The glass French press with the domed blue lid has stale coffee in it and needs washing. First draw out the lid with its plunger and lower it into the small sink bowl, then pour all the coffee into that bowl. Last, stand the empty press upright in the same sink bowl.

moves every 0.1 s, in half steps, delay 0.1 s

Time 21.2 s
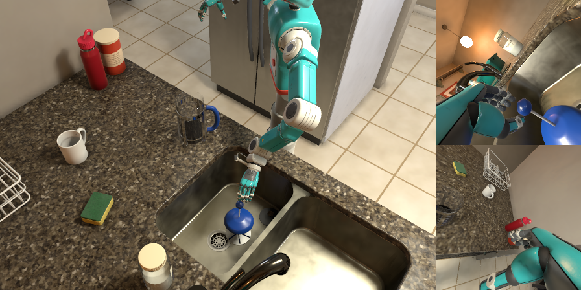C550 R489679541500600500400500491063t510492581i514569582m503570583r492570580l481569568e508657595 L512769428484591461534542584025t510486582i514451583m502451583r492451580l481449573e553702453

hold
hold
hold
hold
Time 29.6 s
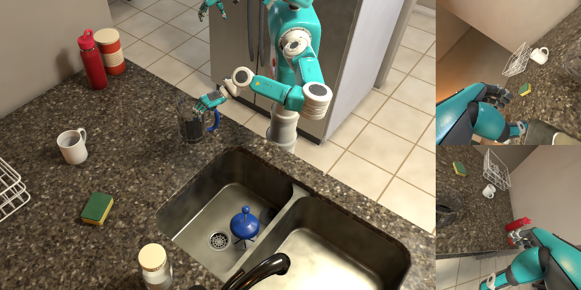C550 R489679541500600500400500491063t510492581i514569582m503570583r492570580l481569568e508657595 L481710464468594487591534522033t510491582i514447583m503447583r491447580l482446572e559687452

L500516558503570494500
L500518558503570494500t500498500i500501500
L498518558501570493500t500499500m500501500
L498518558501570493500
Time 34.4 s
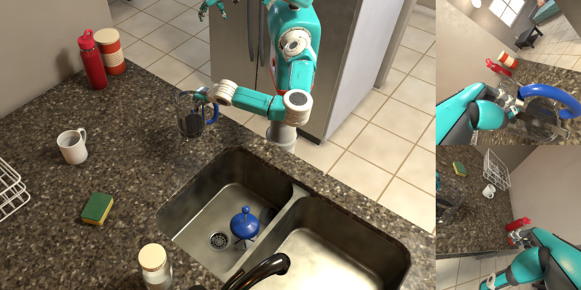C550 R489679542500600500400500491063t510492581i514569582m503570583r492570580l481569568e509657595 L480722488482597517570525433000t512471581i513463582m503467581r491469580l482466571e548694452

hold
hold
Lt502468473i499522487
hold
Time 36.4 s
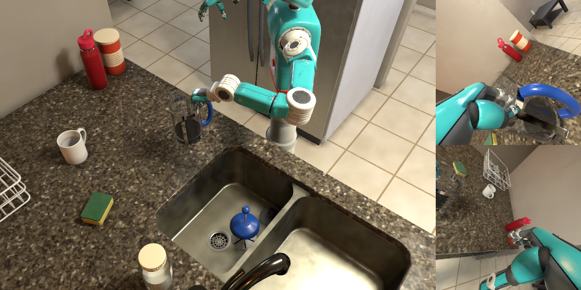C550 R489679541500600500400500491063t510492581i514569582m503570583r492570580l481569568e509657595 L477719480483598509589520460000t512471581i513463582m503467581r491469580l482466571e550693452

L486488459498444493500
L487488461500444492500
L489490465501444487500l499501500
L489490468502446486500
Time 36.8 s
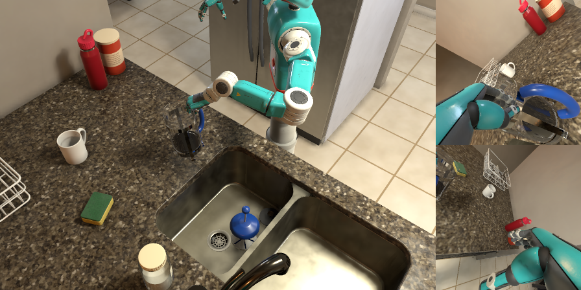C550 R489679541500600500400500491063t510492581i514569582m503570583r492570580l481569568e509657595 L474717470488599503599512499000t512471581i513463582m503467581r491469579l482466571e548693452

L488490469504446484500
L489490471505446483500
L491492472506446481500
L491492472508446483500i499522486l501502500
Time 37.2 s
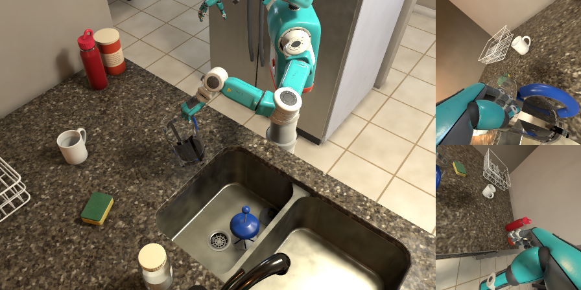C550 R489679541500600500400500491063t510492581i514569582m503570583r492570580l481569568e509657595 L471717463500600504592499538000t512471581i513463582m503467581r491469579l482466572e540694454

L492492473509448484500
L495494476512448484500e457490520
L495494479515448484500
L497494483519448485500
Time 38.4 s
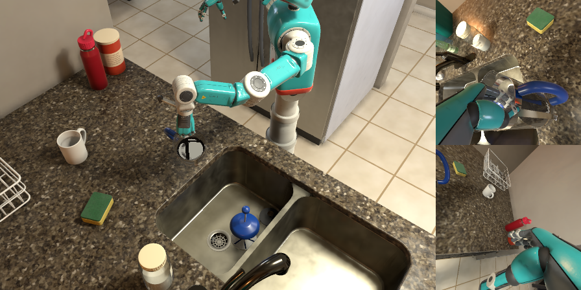C550 R489679541500600500400500491063t510492581i514569582m503570583r492570580l481569568e509657595 L467717452497585553503447585000t513471581i514463582m505467582r491470580l482469571e519689467

L510502501530450506500
L511502502530452506500
L510502501530454509500m500508495r502507496l501501500
L510504498531454510500m500509495r503509495
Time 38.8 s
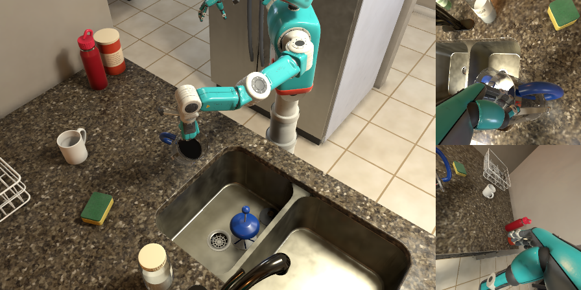C550 R489679541500600500400500491063t510492581i514569582m503570583r492570580l481569568e509657595 L467717451472571564477430567000t512471581i514463582m503466582r491468580l482469571e519689467

L510506495532458513500r503508496
L510508493533462517500r503505497l499500500
L509512487533468523500
L511516483533472526500
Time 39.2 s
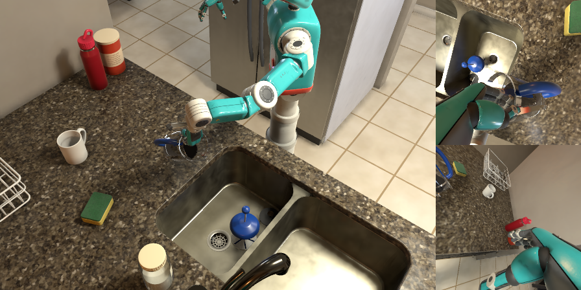C550 R489679541500600500400500491063t510492581i514569582m503570583r492570580l481569568e509657595 L467719448446551567469414540000t513472581i514463582m504466582r491469580l482469572e524694463

L511520483531476529500i498521487m499509495r502508495l501500500
L512522481529478530500
L514522483526480527500
L517524485522480526500t500467472r503506497e529524489
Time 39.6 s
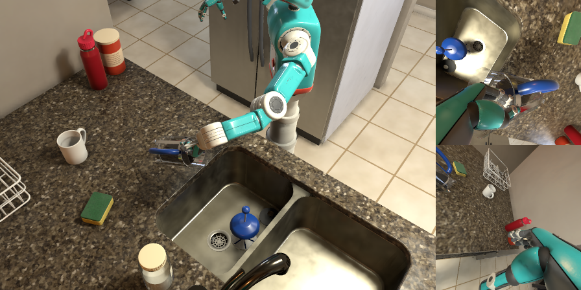C550 R489679541500600500400500491063t510492581i514569582m503570583r492570580l481569568e509657595 L467723443426523564483403515000t513472581i514463582m505465583r490470580l482468572e530700460

L517526488519482526500
L519524488518484525500m498510493r502507496l500501500
L518524490518484525500
L518526490515484525500t500467473m499511493r499504497
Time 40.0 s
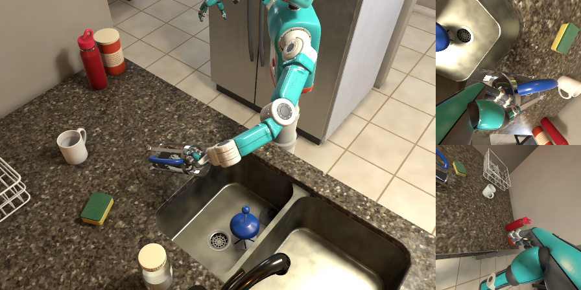C550 R489679541500600500400500491063t510492581i514569582m503570583r492570580l481569568e509657596 L470729439417501555499400500000t512472581i514462582m504465582r495469580l482469572e537706458

L518528492515484525500i498523486r498502498l500499500
L520528494515486525500
L521526495514486526500r501505497
L522522494512484525500
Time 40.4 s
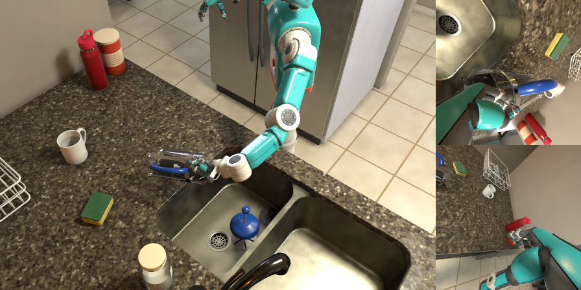C550 R489679541500600500400500491063t510492581i514569582m503570583r492570580l481569568e509657596 L473735435413481545517402491000t512472581i514462582m501466582r492468580l483468572e541712459

L524516495511484527500
L525508496512484528500t501467472m502511493r500504498l500501500
L525502496511484529500
L525496499511484529500
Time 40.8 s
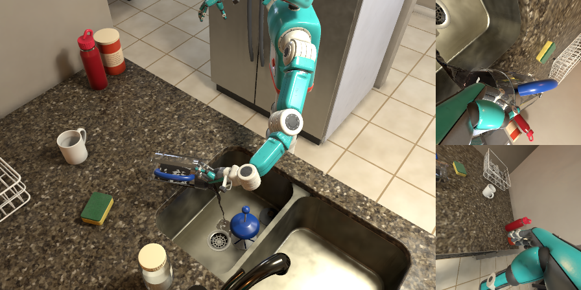C550 R489679541500600500400500491063t510492581i514569582m503570583r492570580l481569568e509657596 L477739433413461532536408486000t512472581i514462582m502466582r493468579l483469572e544718461

L525494499508484527500
L523494499506486525500
L518494501506490520500
L511494502505494513500
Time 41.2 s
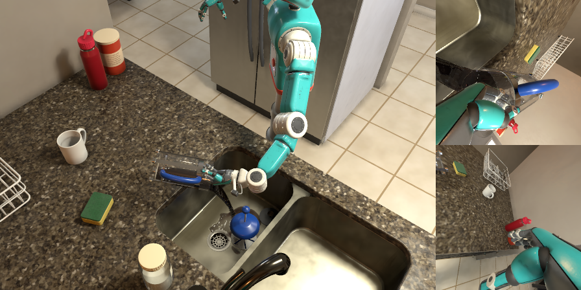C550 R489679541500600500400500491063t510492581i514569582m503570583r492570580l481569568e509657596 L482738431419445520553417486000t512472581i514463582m503466582r493468579l483469572e549723464

L507494504503496508500
L504496507500498506500
hold
L503494506
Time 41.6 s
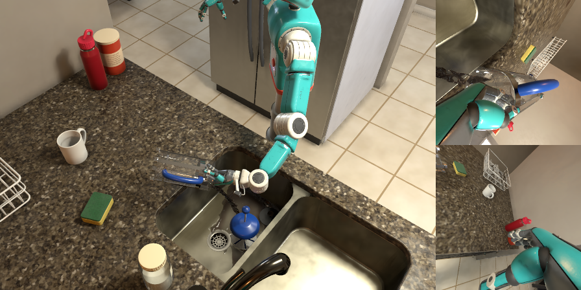C550 R489679541500600500400500491063t510492581i514569582m503570583r492570580l481569568e508657595 L483738431421441517557419487000t512472581i514463582m503466582r493468579l483469572e549725465

hold
hold
hold
hold
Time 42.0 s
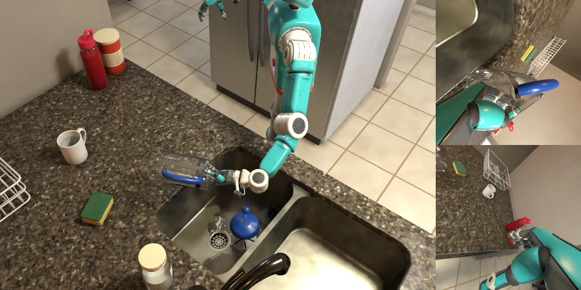C550 R489679541500600500400500491063t510492581i514569582m503570583r492570580l481569568e509657595 L483738431421441517557419487000t512472581i514463582m503466582r493468579l483469572e550725465

hold
hold
hold
hold
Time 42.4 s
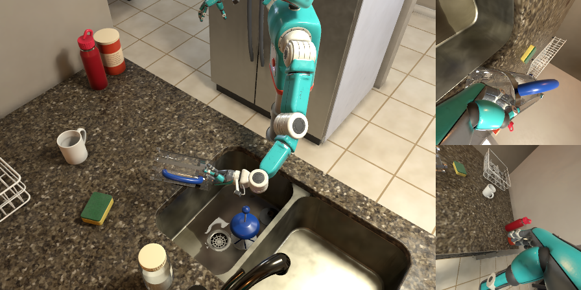C550 R489679541500600500400500491063t510492581i514569582m503570583r492570580l481569568e509657595 L483738431421441517557419487000t512472581i514463582m503466582r493468579l483469572e550725465

hold
hold
hold
hold
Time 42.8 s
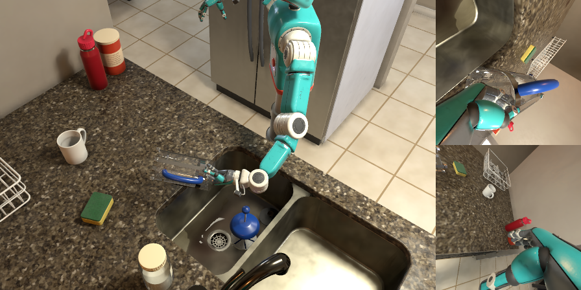C550 R489679541500600500400500491063t510492581i514569582m503570583r492570580l481569568e509657595 L483738431421441517557419487000t512472581i514463582m503466582r493468579l483469572e550725465

hold
hold
hold
hold
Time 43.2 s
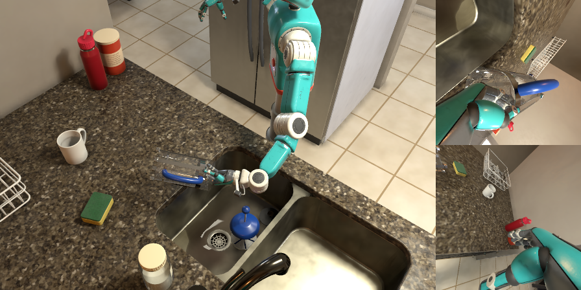C550 R489679541500600500400500491063t510492581i514569582m503570583r492570580l481569568e509657595 L483738431421441517557419487000t512472581i514463582m503466582r493468579l483469572e550725465

hold
hold
hold
hold
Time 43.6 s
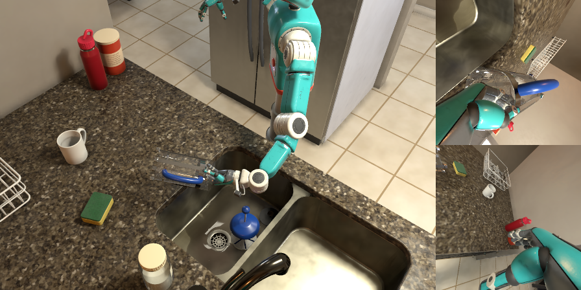C550 R489679541500600500400500491063t510492581i514569582m503570583r492570580l481569568e509657595 L483738431421441517557419487000t512472581i514463582m503466582r493468579l483469572e550725465

hold
hold
hold
hold
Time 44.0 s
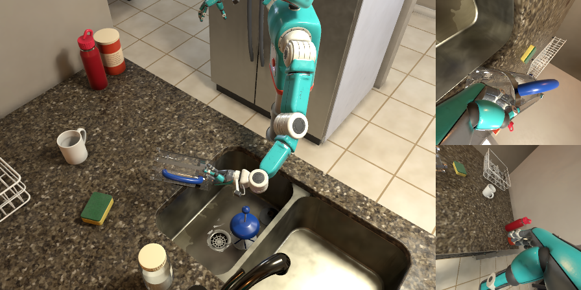C550 R489679541500600500400500491063t510492581i514569582m503570583r492570580l481569568e509657595 L483738431421441517557419487000t512472581i514463582m503466582r493468579l483469572e550725465

hold
hold
Lr500503499l500499500
hold
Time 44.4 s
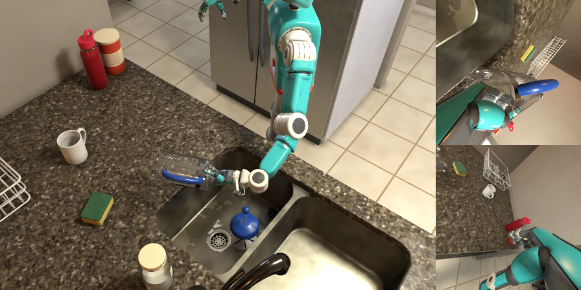C550 R489679541500600500400500491063t510492581i514569582m503570583r492570580l481569568e509657595 L483738431421441517557419487000t512472581i514463582m503466582r493468579l483469572e550725465

hold
Lr501504498l500501500
hold
hold
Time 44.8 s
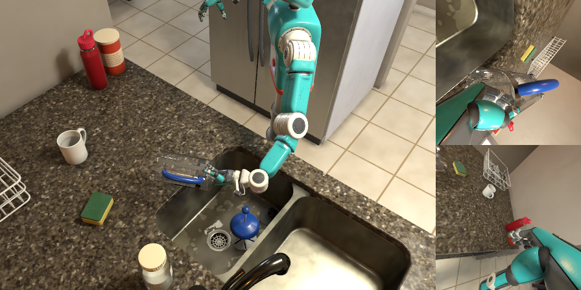C550 R489679541500600500400500491063t510492581i514569582m503570583r492570580l481569568e509657595 L483738431421441517557419487000t512472581i514463582m503466582r493468580l483469572e550725465

hold
hold
hold
hold
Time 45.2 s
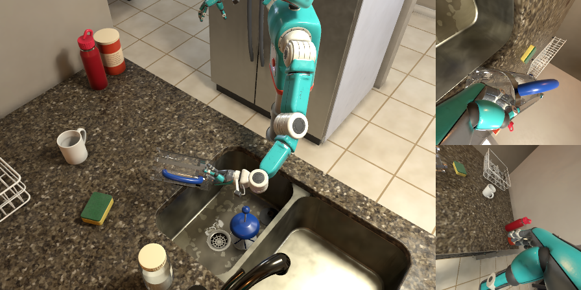C550 R489679541500600500400500491063t510492581i514569582m503570583r492570580l481569568e509657595 L483738431421441517557419487000t512472581i514463582m503466582r493468580l483469572e550725465

hold
hold
hold
hold
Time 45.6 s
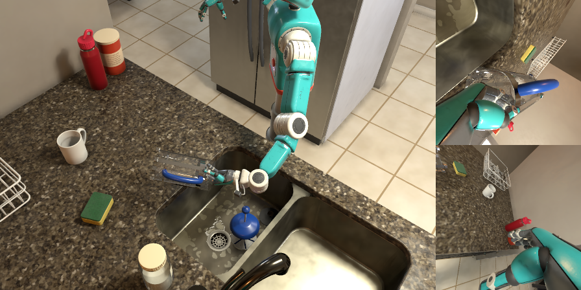C550 R489679541500600500400500491063t510492581i514569582m503570583r492570580l481569568e509657595 L483738431421441517557419487000t512472581i514463582m503466582r493468580l483469572e550725465

hold
hold
Lr500503499l500499500
hold
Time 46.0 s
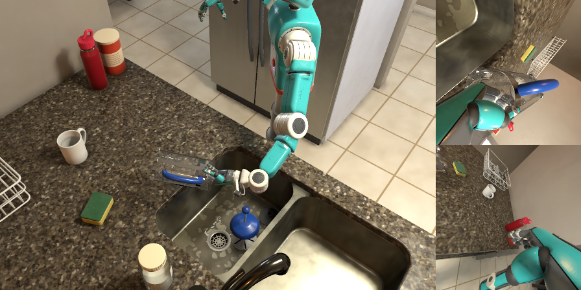C550 R489679541500600500400500491063t510492581i514569582m503570583r492570580l481569568e509657595 L483738431421441517557419487000t512472581i514463582m503466582r493468580l483469572e550725465

hold
hold
hold
hold
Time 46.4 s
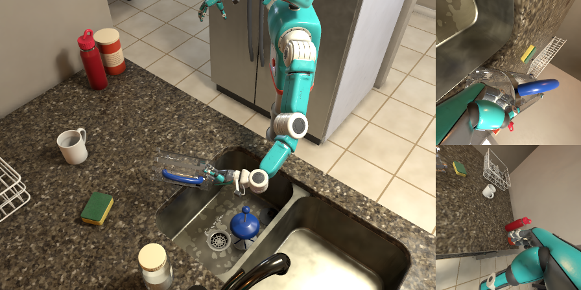C550 R489679541500600500400500491063t510492581i514569582m503570583r492570580l481569568e509657595 L483738431421441517557419487000t512472581i514463582m503466582r493468580l483468572e550725465

hold
hold
hold
hold
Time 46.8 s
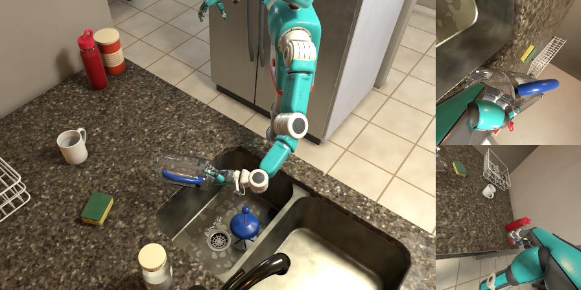C550 R489679541500600500400500491063t510492581i514569582m503570583r492570580l481569568e509657595 L483738431421441517557419487000t512472581i514463582m503466582r493468580l483468572e550725465

hold
hold
hold
hold
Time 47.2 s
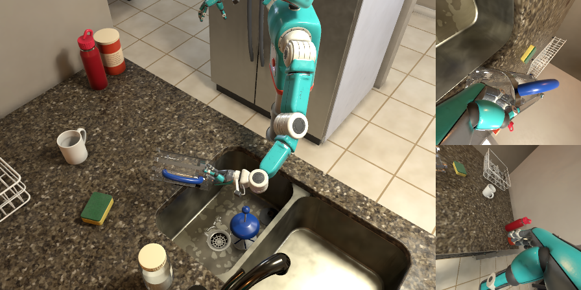C550 R489679541500600500400500491063t510492581i514569582m503570583r492570580l481569568e509657595 L483738431421441517557419487000t512472581i514463582m503466582r493468580l483468572e550725465

hold
hold
hold
hold
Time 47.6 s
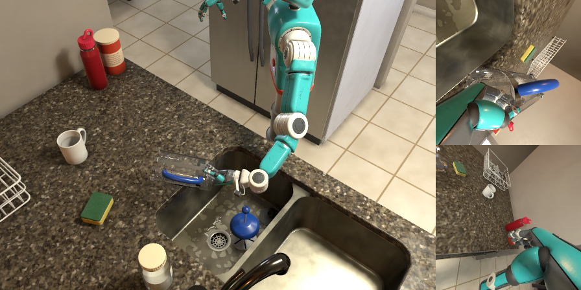C550 R489679541500600500400500491063t510492581i514569582m503570583r492570580l481569568e509657595 L483738431421441517557419487000t512472581i514463582m503466582r493468580l483468572e550725465

hold
hold
hold
hold
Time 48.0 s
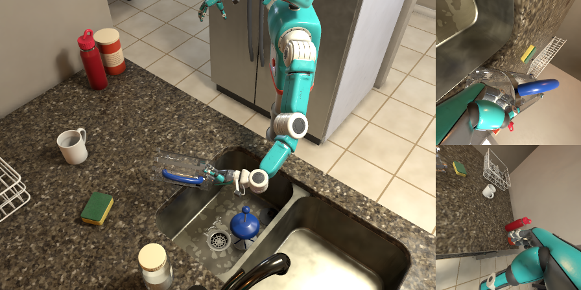C550 R489679541500600500400500491063t510492581i514569582m503570583r492570580l481569568e509657595 L483738431421441517557419487000t512472581i514463582m503466582r493468580l483468572e550725465

hold
hold
hold
hold
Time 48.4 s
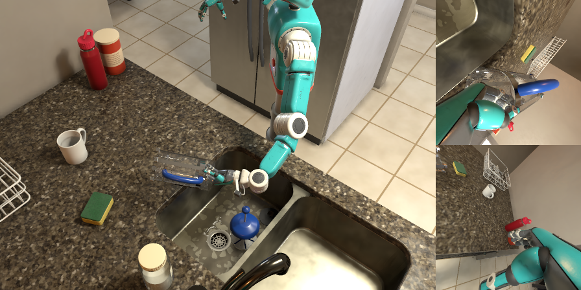C550 R489679541500600500400500491063t510492581i514569582m503570583r492570580l481569568e509657595 L483738431421441517557419487000t512472581i514463582m503466582r493468580l483468572e550725465

hold
hold
hold
hold
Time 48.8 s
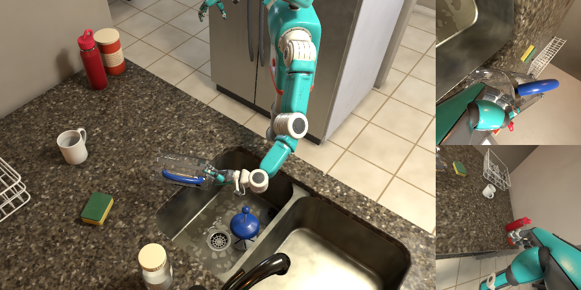C550 R489679541500600500400500491063t510492581i514569582m503570583r492570580l481569568e509657595 L483738431421441517557419487000t512472581i514463582m503466582r493468580l483468572e550725465

hold
hold
L497494506498504496500
L492494509497508489500
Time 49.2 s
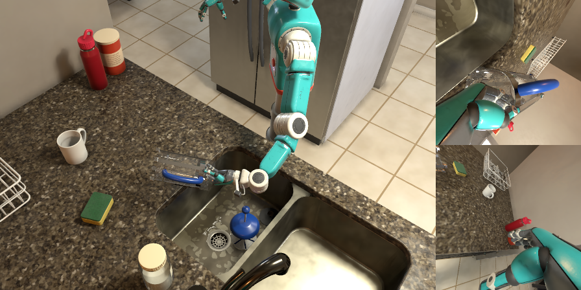C550 R489679541500600500400500491063t510492581i514569582m503570583r492570580l481569568e509657595 L482738431421442518557419487000t512472581i514463582m503466582r493468580l483468572e550725465

L485492513492514479500
L475488518488520469500
L468478522482528458500
L464464529477532451500
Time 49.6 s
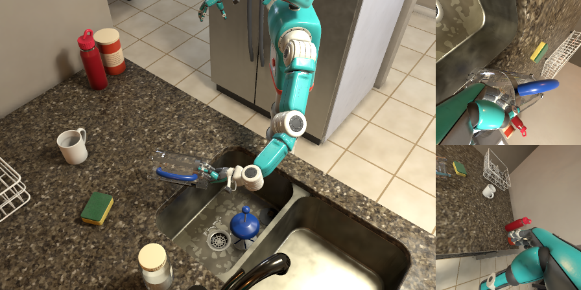C550 R489679541500600500400500491063t510492581i514569582m503570583r492570580l481569568e509657595 L477738433414460531538408487000t512472581i514463582m503466582r493468580l483468572e547721462

L466448534473534447500
L470438538469534449500
L477436539464534450500r500504498l500501500
L483438542462534453500
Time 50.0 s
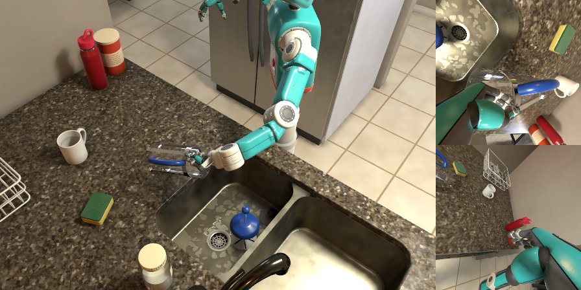C550 R489679541500600500400500491063t510492581i514569582m503570583r492570580l481569568e509657596 L469729440418503557498400503000t512472581i514463582m503466582r493468580l483468572e540708458

L489444541459534456500
L493452540459534459500
L500462533456536465500
L505470524457538470500
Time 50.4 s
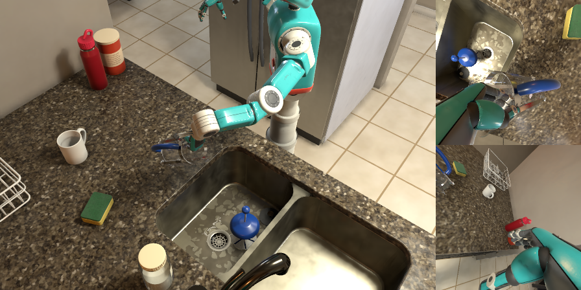C550 R489679541500600500400500491063t510492581i514569582m503570583r492570580l481569568e509657595 L467720448442547567471412536000t512471581i514463582m503466582r492468580l483469572e527696461

L510480512460540476500
L511486502461542480500
L514490494461544483500
L515492490463546484500
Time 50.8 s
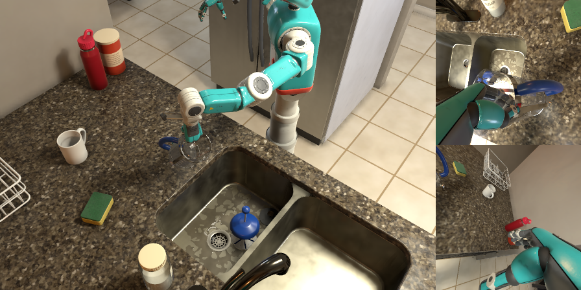C550 R489679541500600500400500491063t510492581i514569582m503570583r492570580l481569568e509657595 L469717448473574561473433569000t512471581i514463582m503467581r492469579l483469572e520689466

L517494488463548487500
L518496487463548490500
L521500487463546493500
L521500487464548494500
